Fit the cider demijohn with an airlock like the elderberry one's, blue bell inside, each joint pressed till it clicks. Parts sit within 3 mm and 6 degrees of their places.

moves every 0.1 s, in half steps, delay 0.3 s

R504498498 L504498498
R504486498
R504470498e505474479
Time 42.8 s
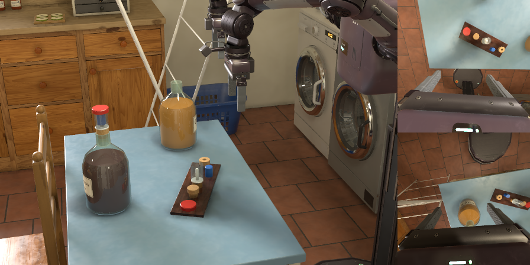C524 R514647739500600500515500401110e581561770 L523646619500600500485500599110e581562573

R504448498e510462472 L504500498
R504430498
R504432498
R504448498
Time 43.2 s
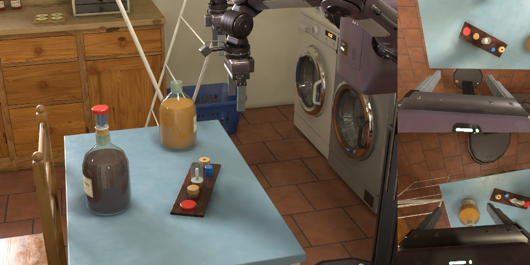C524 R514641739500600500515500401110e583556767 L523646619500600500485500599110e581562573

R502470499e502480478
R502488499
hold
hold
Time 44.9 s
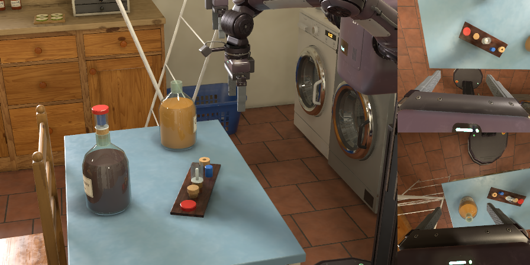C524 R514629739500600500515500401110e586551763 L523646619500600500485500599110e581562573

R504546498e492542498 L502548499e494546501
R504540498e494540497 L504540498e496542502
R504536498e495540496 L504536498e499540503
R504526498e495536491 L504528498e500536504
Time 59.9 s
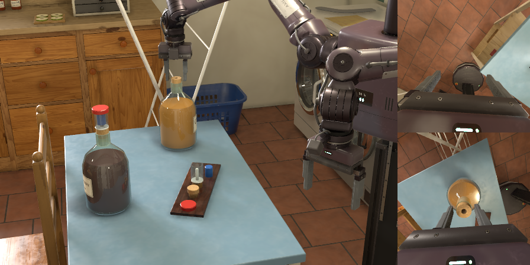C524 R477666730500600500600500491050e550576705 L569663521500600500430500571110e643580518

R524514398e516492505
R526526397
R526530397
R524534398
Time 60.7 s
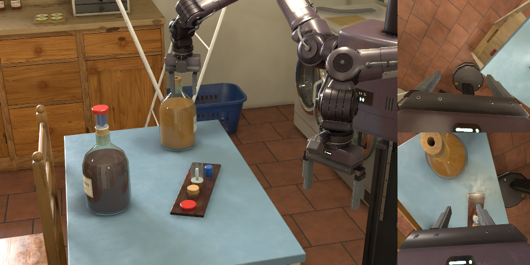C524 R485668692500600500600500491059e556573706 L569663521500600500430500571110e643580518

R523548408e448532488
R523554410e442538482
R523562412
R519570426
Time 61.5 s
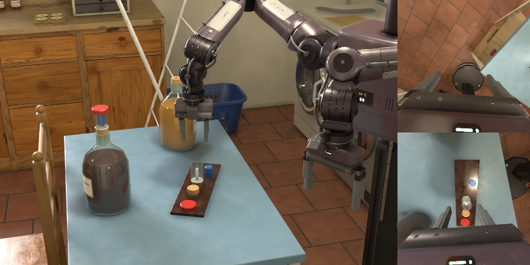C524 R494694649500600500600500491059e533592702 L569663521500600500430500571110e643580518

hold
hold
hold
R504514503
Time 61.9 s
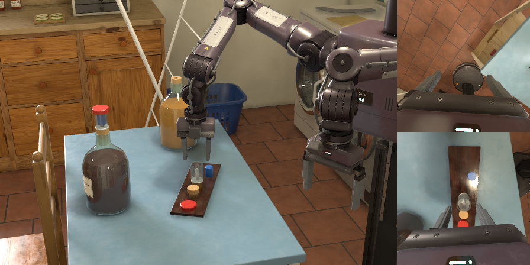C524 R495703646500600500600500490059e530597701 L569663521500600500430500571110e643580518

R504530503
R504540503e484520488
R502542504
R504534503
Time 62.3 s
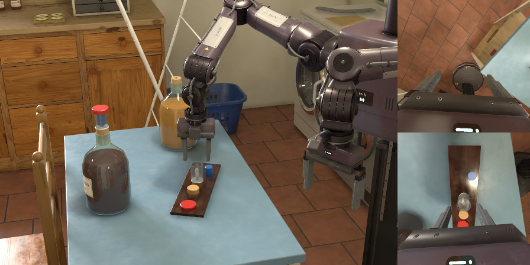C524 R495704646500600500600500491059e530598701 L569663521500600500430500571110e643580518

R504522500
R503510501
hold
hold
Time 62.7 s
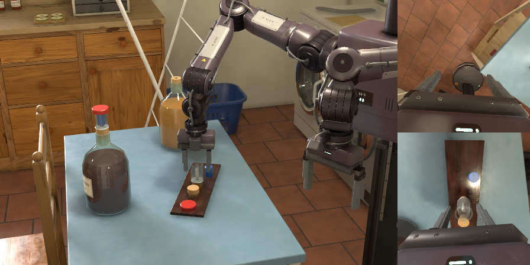C524 R495713646500600500600500491059e527602700 L569663521500600500430500571110e643580518

R503496501500500500460
R503496501500500500460
R504498503500500500460
hold
R504496503500500500460
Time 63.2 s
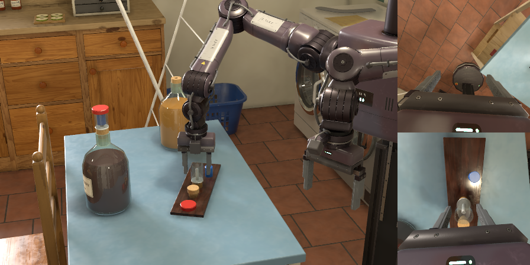C524 R495715646500600500600500491059e527603699 L569663521500600500430500571110e643580518

R503496501500500500490
R503496501500500500490
R503498501501500502490
hold
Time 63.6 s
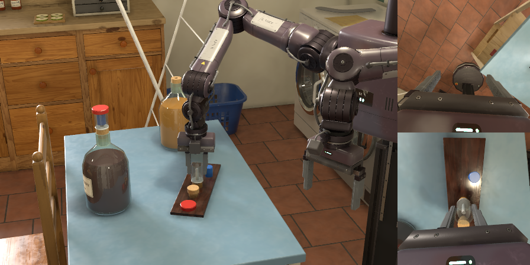C524 R495715646500600500600500491038e527603699 L569663521500600500430500571110e643580518

R505496502500500500500
R504496503
hold
hold
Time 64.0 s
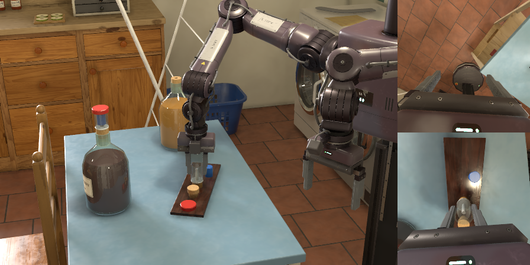C524 R495715646500600500600500491038e526603699 L569663521500600500430500571110e643580518

hold
hold
hold
R505496502
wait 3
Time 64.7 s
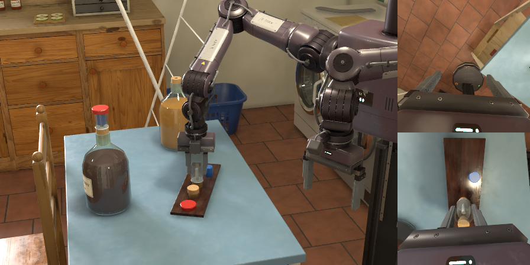C524 R495715646500600500600500491037e527603699 L569663521500600500430500571110e643580518

R504478503
R502454504
R500428509
R500410521e533440510
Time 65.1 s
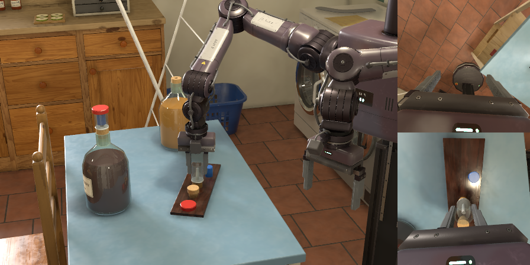C524 R495714646500600500600500491037e527603699 L569663521500600500430500571110e643580518

R497404536
R494408551
R490414565
R487420573
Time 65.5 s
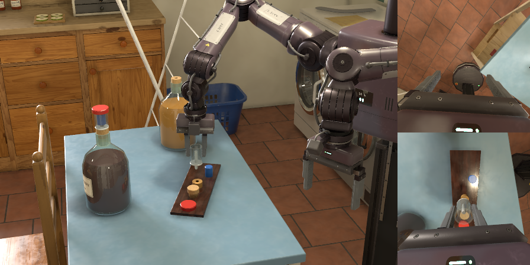C524 R494698649500600500600500491037e532594702 L569663521500600500430500571110e643580518

R487428576
R486432578
R486434583
R485438586
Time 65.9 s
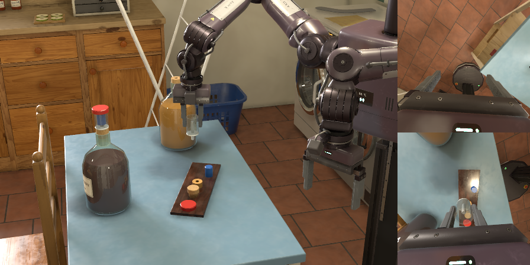C524 R491680664500600500600500491037e545581706 L569663521500600500430500571110e643580518

R484442587
R483444589
R483446589e508488493
R484448591e498492492
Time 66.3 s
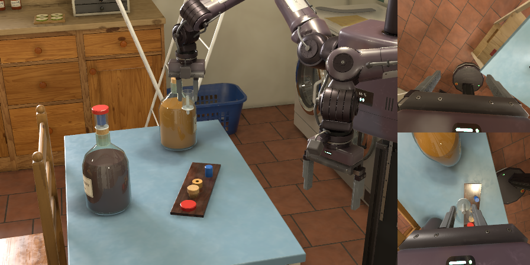C524 R487666682500600500600500491037e556574707 L569663521500600500430500571110e643580518

R483452594
R483454594
R483458594
R482466592
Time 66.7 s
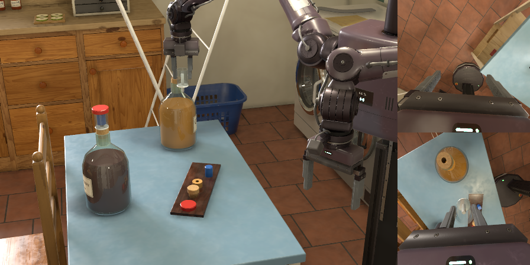C524 R483654702500600500600500491037e559570706 L569663521500600500430500571110e643580518

R486482578
R490496560
R497506536
R501508515
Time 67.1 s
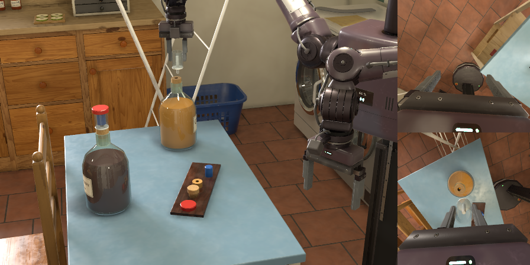C524 R478646723500600500600500491037e554569700 L569663521500600500430500571110e643580518

R504504503
hold
hold
hold
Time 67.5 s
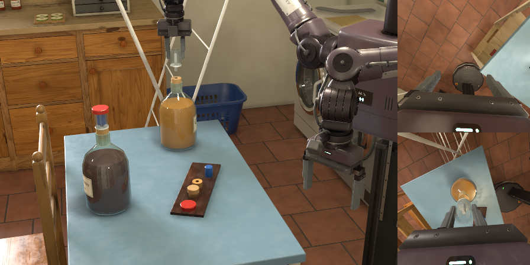C524 R477648730500600500600500491037e550571700 L569663521500600500430500571110e643580518

hold
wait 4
R504518500
R504534500
R503534501
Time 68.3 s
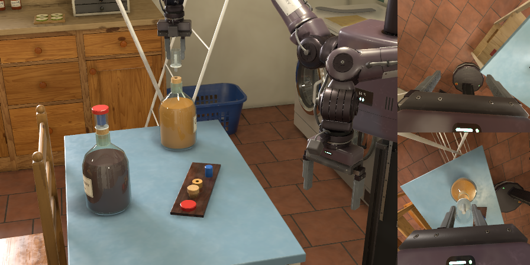C524 R477648730500600500600500491037e550571700 L569663521500600500430500571110e643580518

R502528499
R504524498
R504520500
R504512500
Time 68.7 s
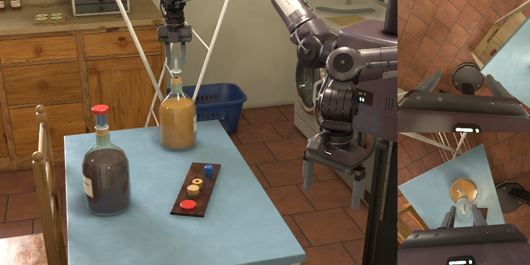C524 R477654730500600500600500491037e550573703 L569663521500600500430500571110e643580518

hold
hold
R504506500
R504512500
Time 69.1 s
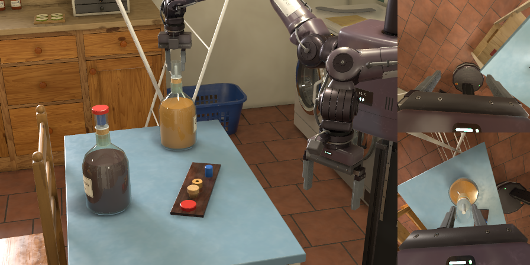C524 R477658729500600500600500491037e550575705 L569663521500600500430500571110e643580518

R504520500
R503526501
R503534501
R503538501
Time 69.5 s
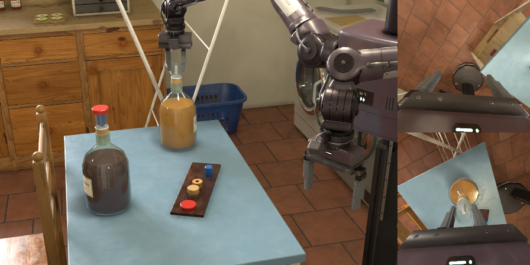C524 R477658729499600500600501490037e550575705 L570663521500600500430500571110e643580518

hold
hold
hold
R504524500
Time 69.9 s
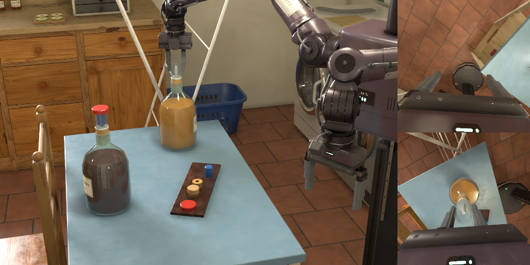C524 R477659729499600501600501490037e550576705 L570663521500600500430500571110e643580518

R505510502
R504502500
R504494500
hold
hold
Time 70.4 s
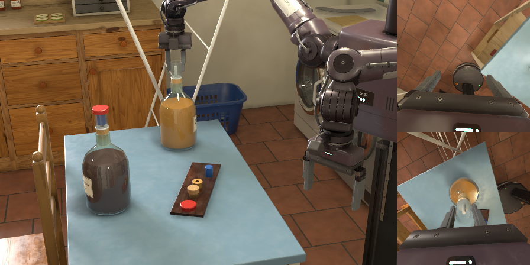C524 R477659729500600500600500491037e550576705 L569663521500600500430500571110e643580518

R505496502500500500515
R505498502
hold
hold
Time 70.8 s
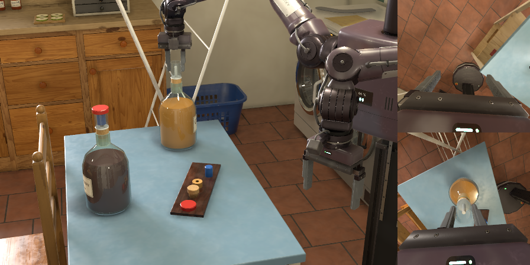C524 R477659729500600500600500491037e550575705 L569663521500600500430500571110e643580518

hold
hold
R504500498
hold
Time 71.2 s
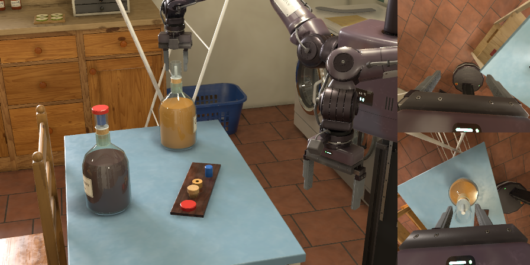C524 R477659730500600500600500491052e550575705 L569663521500600500430500571110e643580518

hold
hold
R503476501
R504456495500500500492
R513446477
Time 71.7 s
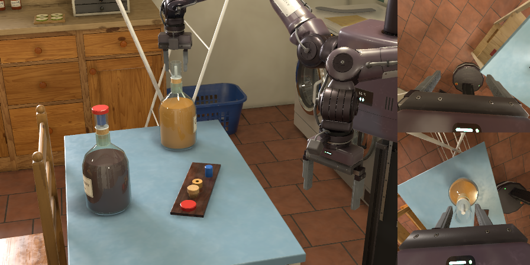C524 R477659729500600500600500491052e550575705 L569663521500600500430500571110e643580518

R522448456
R532478430
R541512412
R542532406e539504526
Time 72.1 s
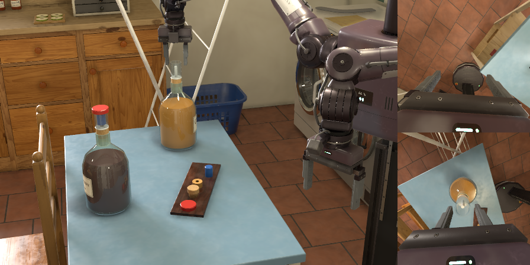C524 R478651728500600500600500491052e551572702 L569663521500600500430500571110e643580518

R540542407e530510525
R539548408
R538552411
R537556414
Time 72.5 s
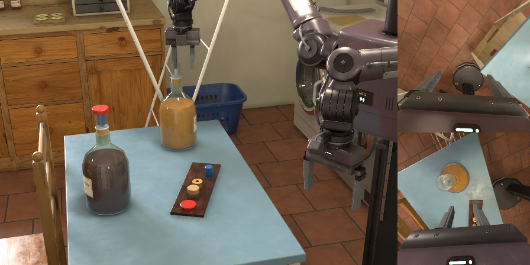C524 R485652710500600500600500491044e561569706 L570663521500600500430500571110e643580518

R537560418
R535566422
R533574427
R531580435
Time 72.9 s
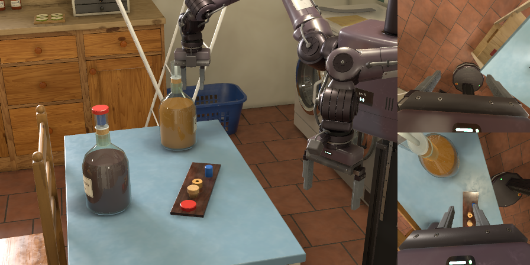C524 R493664690500600500600500491044e564574711 L569663521500600500430500571110e643580518

R527586442
R523592451
R519596460
R514596472
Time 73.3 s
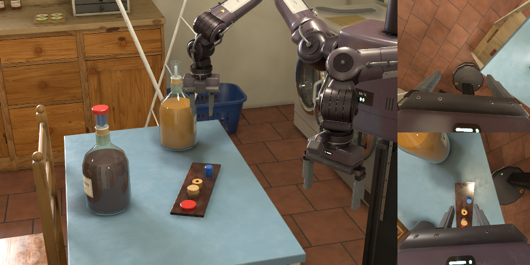C524 R500680673500600500600500491044e557582714 L569663521500600500430500571110e643580518

R510592481
R507572492
R505546497
R504520500
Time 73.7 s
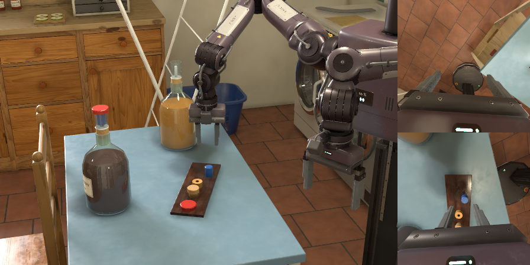C524 R504702664501600500600499491044e544593713 L569663521500600500430500571110e643580518

R503504501
hold
hold
R503512501
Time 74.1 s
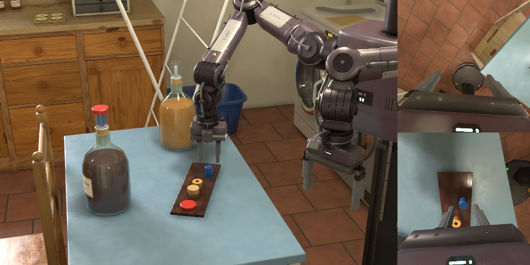C524 R504714663500600500600500491044e539599712 L569663521500600500430500571110e643580518

R503526501
R504528503
R501520502
R503510501
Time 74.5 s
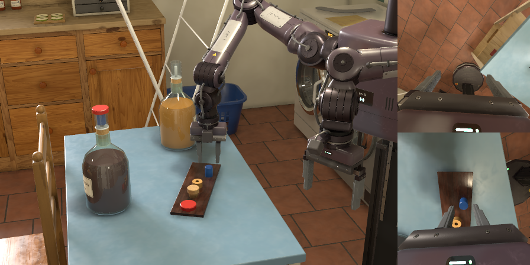C524 R504716663500600500600500491044e538601711 L569663521500600500430500571110e643580518

hold
R503498501
R503498501501500502477
hold
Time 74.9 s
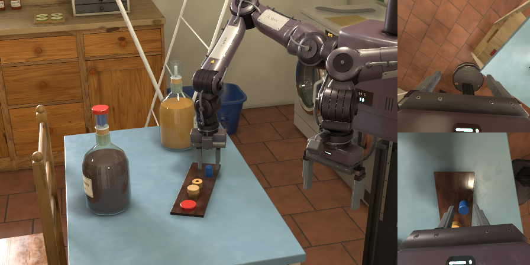C524 R504720663500600500600500491044e537603711 L569663521500600500430500571110e643580518

hold
hold
hold
hold
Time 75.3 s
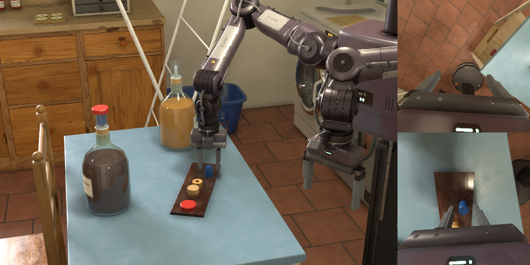C524 R504720663500600500600500491044e537603711 L569663521500600500430500571110e643580518

R502498499500500500496
hold
hold
R503478501
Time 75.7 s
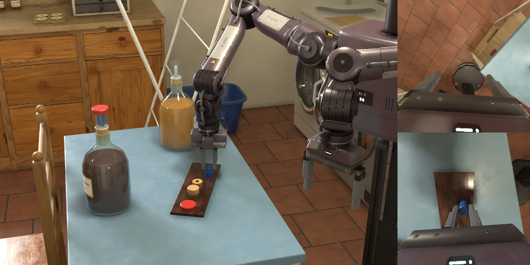C524 R504720663500600500600500491024e537603711 L569663521500600500430500571110e643580518

R503454501
R500426504
R499408510
R496400518
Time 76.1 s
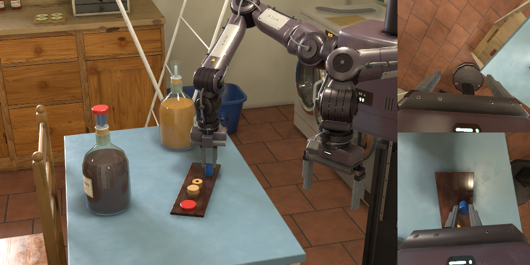C524 R504717663500600500600500491023e538602711 L569663521500600500430500571110e643580518

R493396524
R490398531
R487402539
R483406548
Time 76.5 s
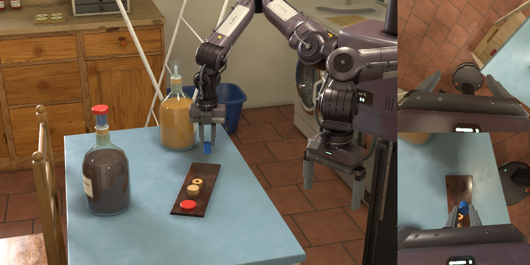C524 R503697666499600500600501491023e546591713 L569663521500600500430500571110e643580518

R480410554
R478414560
R476420565
R475426571
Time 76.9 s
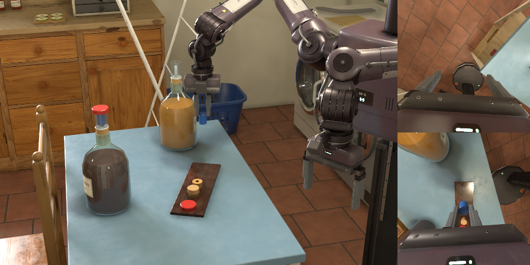C524 R498673677500600500600500491023e560579714 L569663521500600500430500571110e643580518

R472430574e507466471
R470434578e498466467
R471438580
R468442584
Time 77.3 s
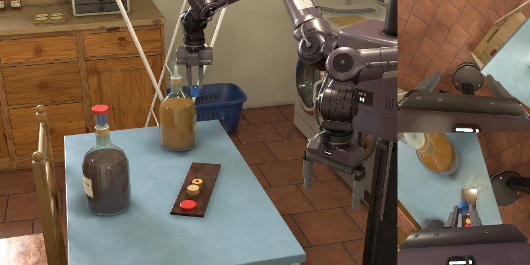C524 R493658690500600500600500491023e565573711 L569663521500600500430500571110e643580518

R467446586
R467452589
R468460588
R472476574
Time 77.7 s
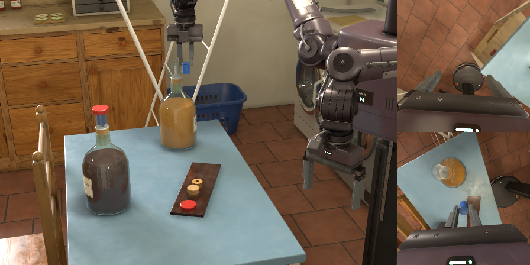C524 R485645709500600500600500491023e563567704 L569663521500600500430500571110e643580518

R479490557
R490502535
R497508515
R503506505
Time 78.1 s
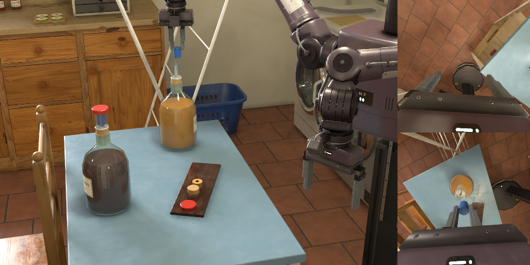C524 R478638726500600500600500491023e552566696 L569663521500600500430500571110e643580518

hold
hold
R504498498
R504500500
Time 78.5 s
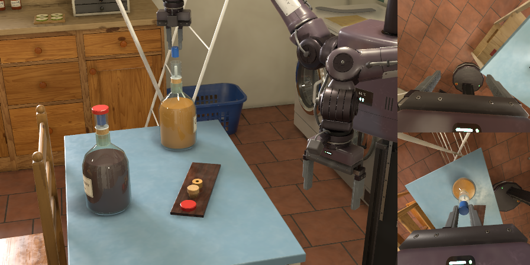C524 R477639730500600500600500491023e549568696 L569663521500600500430500571110e643580518

R504514500
R504530500
R503534501
R503532501
R504530500
